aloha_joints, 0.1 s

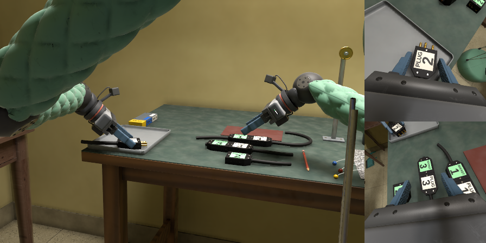R joints 31 0 -45 83 51 -62 142, 754 294 881, 13 76 -63, 99 -17 0, 74. L joints 9 53 -7 73 102 -75 94, 704 652 827, 29 -67 -68, -92 -40 0, 64. Torso joints 825. Camera -366 298 1174, 95 17 -25, 18 -98 2
[0.150, 0.933, -0.117, 1.276, 1.772, -1.308, 1.647, 0.58, 0.540, 0.001, -0.784, 1.449, 0.894, -1.085, 2.483, 0.68, 0.825]

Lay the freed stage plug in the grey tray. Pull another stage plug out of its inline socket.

[0.145, 0.963, -0.099, 1.319, 1.788, -1.331, 1.678, 0.58, 0.539, 0.001, -0.784, 1.450, 0.894, -1.085, 2.483, 0.68, 0.825]
